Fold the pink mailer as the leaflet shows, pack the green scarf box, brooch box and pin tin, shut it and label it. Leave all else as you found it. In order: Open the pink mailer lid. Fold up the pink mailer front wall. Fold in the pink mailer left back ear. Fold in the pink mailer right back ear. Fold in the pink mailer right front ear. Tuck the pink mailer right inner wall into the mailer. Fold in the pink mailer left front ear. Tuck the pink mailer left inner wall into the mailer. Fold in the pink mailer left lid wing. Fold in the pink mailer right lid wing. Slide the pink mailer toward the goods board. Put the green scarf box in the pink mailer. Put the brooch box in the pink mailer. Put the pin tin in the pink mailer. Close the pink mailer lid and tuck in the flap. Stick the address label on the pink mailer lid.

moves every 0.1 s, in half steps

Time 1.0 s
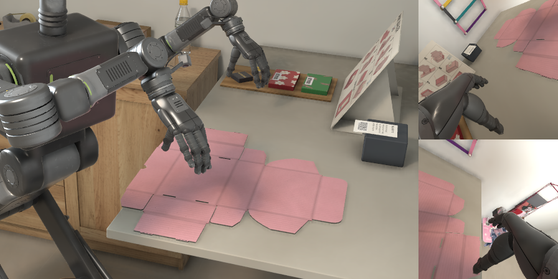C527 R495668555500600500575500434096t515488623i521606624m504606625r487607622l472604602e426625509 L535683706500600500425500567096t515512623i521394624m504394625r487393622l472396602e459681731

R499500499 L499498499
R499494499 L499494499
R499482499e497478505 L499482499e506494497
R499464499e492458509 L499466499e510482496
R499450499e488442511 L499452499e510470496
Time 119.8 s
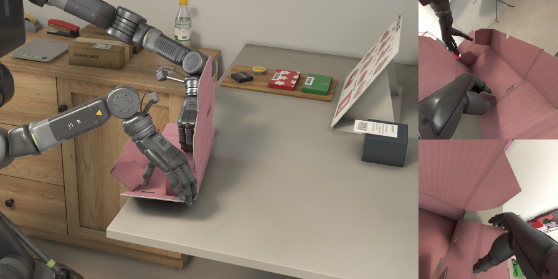C527 R484693562498600501591503458096t515488623i521606624m504607625r487609621l472602604e390668558 L496706636508600497521502598000t515459624i521446624m504448625r487449621l472450609e447649715

R440502508501514501500r500496501
R447502510501512501500r500496501e462518491
R468500507500508503500
R489500502r501496501
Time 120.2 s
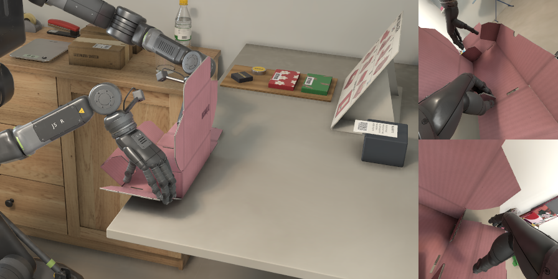C527 R474693564497600502588503452096t515488623i521606624m504606625r487607621l472602604e383672556 L496706636508600497521501598000t514460624i521447624m504447625r487447621l472448610e447648715

hold
hold
hold
hold
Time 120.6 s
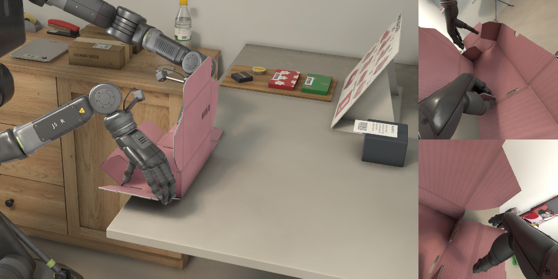C527 R474693564497600502588503452096t515488623i521606624m504606625r488605622l472602604e383672556 L496706636508600497521501598000t514460624i521448624m504447625r487447621l472448610e447648715

hold
Rr499500500
Rr500501500
hold
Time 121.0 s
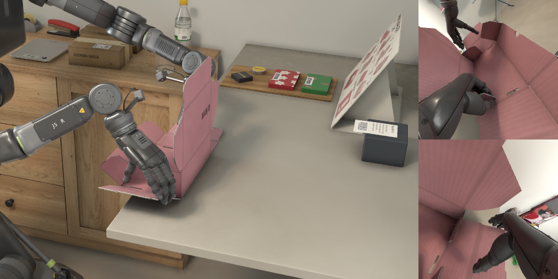C527 R474693564497600502588504452096t515488623i521606624m504606625r488606622l472602604e383672556 L496706636508600497521501598000t514460624i521448624m504447625r487447621l472448610e447648715

Rr500501500
Rr500501500
hold
hold
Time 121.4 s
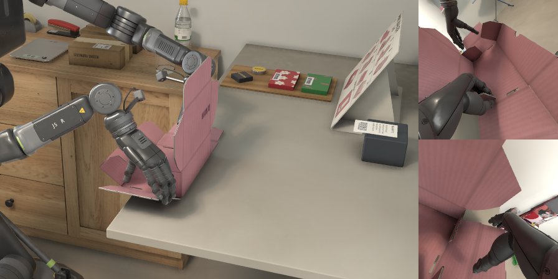C527 R474693564497600502588504452096t515488623i521606624m504606625r488607622l472602604e383672556 L496706636508600497521501598000t514460624i521448624m504447625r487447621l472448610e447648715

hold
hold
hold
hold
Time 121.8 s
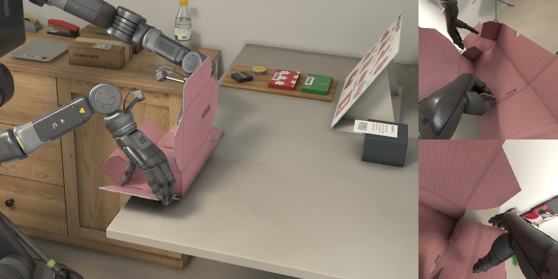C527 R474693564497600502588504452096t515488623i521606624m504606625r488607622l472602603e383672556 L496706636508600497521501598000t514460624i521447624m504447625r487447621l472448610e447648715

hold
hold
hold
hold
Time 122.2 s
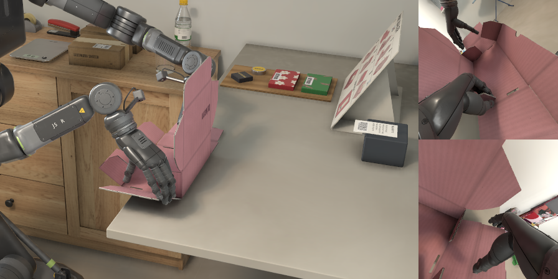C527 R474693564497600502588504452096t515488623i521606624m504606625r488607622l472602603e383672556 L496706636508600497521501598000t514460624i521447624m504447625r487447621l472448610e447648715

hold
hold
hold
hold
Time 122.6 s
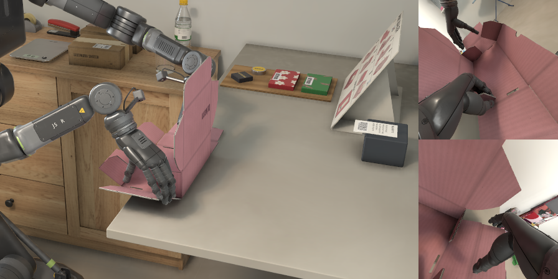C527 R474693564497600502588504452096t515488623i521606624m504606625r488607622l472603603e383672556 L496706636508600497521501598000t514460624i521447624m504447625r487447621l472448610e447648715

hold
hold
hold
hold
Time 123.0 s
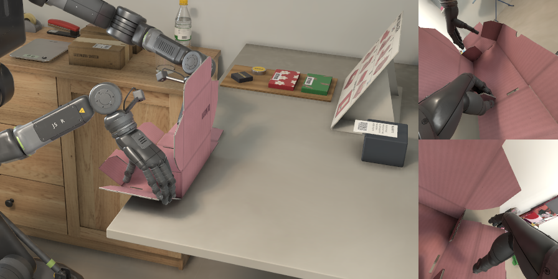C527 R474693564497600502588504452096t515488623i521606624m504606625r488607622l472603603e383672556 L496706636508600497521501598000t514460624i521447624m504447625r487447621l472448610e447648715

hold
hold
hold
hold
hold
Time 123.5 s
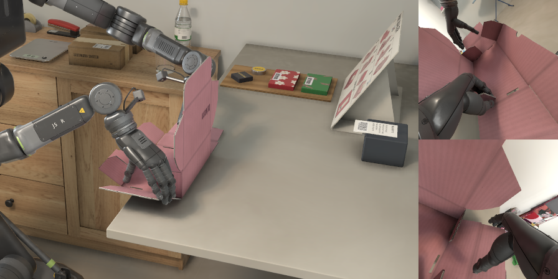C527 R474693564497600502588504452096t515488623i521606624m504606625r488607622l472603603e383672556 L496706636508600497521501598000t514460624i521448624m504447625r487447621l472448610e447648715

hold
hold
hold
hold
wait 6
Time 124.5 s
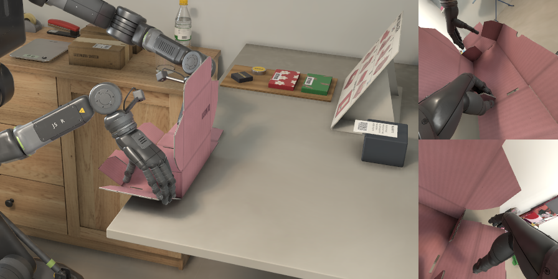C527 R474693564497600502588504452096t515488623i521606624m504606625r488607622l472603603e383672556 L496706636508600497521501598000t514460624i521448624m504447625r487447621l472448610e447648715

hold
hold
hold
hold
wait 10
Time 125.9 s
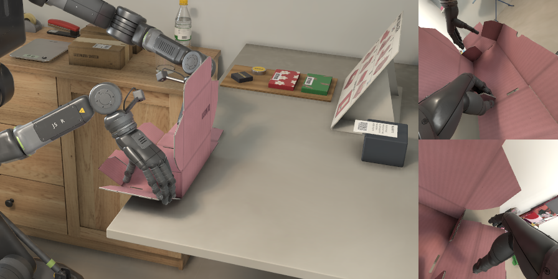C527 R474693564497600502588504452096t515488623i521606624m504606625r488607622l472603603e383672556 L496706636508600497521501598000t514460624i521448624m504447625r487447621l472448610e447648715

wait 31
Rt499494498
Rt498485493
Rt498483492
Rt499488494
